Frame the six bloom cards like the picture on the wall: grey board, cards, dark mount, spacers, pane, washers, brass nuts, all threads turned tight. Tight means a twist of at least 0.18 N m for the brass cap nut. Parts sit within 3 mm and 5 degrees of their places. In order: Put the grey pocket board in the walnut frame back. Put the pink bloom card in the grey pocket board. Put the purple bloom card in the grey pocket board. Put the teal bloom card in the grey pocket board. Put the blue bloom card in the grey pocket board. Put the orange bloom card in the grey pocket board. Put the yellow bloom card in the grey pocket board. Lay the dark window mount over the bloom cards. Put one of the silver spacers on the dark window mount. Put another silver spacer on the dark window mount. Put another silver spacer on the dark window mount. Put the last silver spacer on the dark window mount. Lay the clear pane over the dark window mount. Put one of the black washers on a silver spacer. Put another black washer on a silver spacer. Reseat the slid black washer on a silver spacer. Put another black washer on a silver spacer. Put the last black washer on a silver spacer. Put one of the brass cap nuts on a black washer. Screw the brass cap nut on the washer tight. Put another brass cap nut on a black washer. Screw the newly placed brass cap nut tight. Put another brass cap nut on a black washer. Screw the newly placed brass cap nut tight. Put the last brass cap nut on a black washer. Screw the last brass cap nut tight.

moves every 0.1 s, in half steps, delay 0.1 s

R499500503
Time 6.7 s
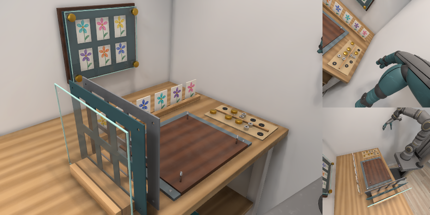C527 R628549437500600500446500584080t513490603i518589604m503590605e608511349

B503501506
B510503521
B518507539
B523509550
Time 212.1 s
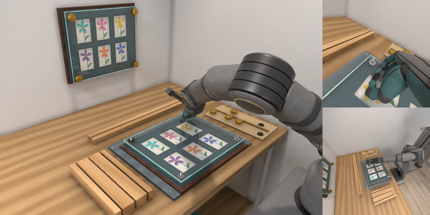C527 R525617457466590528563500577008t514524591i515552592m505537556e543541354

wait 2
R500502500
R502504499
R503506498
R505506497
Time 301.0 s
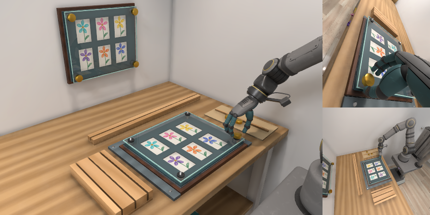C527 R564609431500600501404501473035t512515604i520563605m505563605e618519383

R507478573498532501500
R512500603500546500500
R514516625500554500500
R515522634500558500500
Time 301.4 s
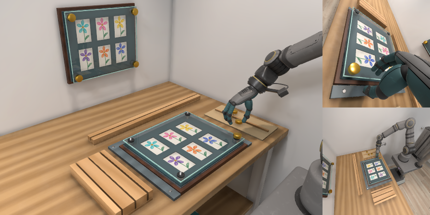C527 R565607445500600500400500495034t513516604i520563605m505563605e618521388

R515524639500560500500
R516526636502562499500
R514532625502556499500
R512536608502548499500
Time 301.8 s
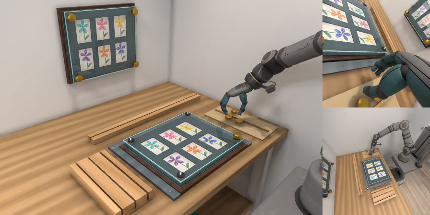C527 R568612466500600499404501527034t513516604i520563605m505563605e618528398

R507538573503532501500
R505536539502518499500
R502526515
hold
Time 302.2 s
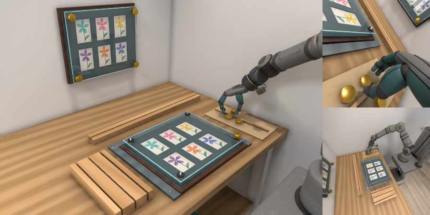C527 R569617476500600500409501541034t513516604i520563605m505563605e617532403

hold
hold
hold
R496508498
R495516496
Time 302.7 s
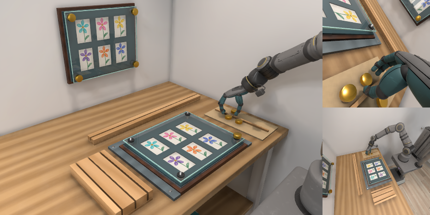C527 R569618476501600500409501541034t513516604i520563605m505563605e617533404

R495524496
R496526498
R497520499
hold
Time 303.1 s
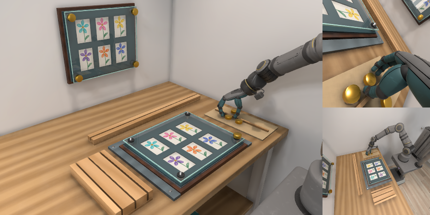C527 R568621475501600500409501541034t513516604i520563605m505563605e617534404

hold
hold
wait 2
Rt500504500i500495500m500495500
hold
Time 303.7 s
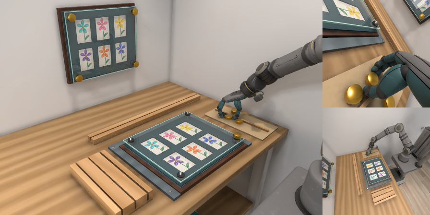C527 R568622475501600500409500541034t513516604i520563605m505563605e617534405

Rm500495500
Rt500503500i500495500m500495500
Rt500503500i500495500m500495500
Ri500495500m500495500
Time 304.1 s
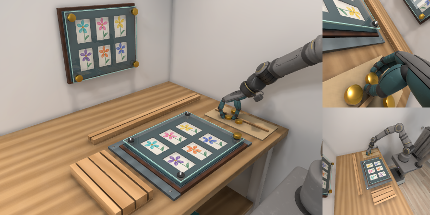C527 R568622475500600500409500541023t513520604i520557605m505556605e617534405

Rt500498500i500494500m500501500
R500496500i500494500m500501500
R499476498502500499500t500501500i500499500m500499500
R491452494504498495500t501510499i499498499m500495499
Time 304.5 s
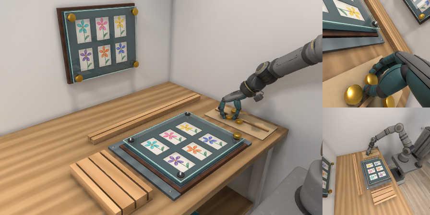C527 R568622475501600500409501541023t513518604i520553606m505555605e617534405

R468440475513492483500t501517496i499495498m500492497
R444440455523486469500t502519495i499492497m500492497
R424446434529478459500t501516496i499490497
R417448419530472453500t502517495i498489496m499491496
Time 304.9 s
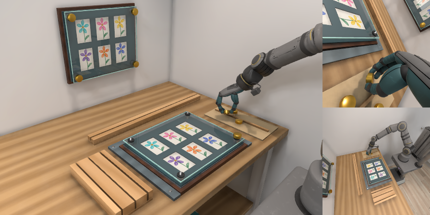C527 R563613471511599508407507537018t513522604i521554606m506553605e612527399

R416450406524466452500
R419450395518460453500
R426454384511454458500
R433456377505450462500
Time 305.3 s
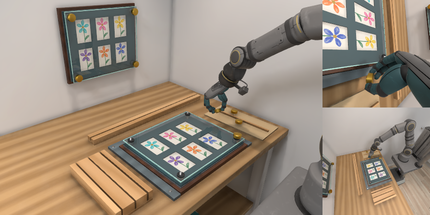C527 R549604453534590528406530518018t512522604i520553605m505552605e596515382

R446462374496446467500
R453468374490442473500
R462474378485440479500
R469480381481440484500
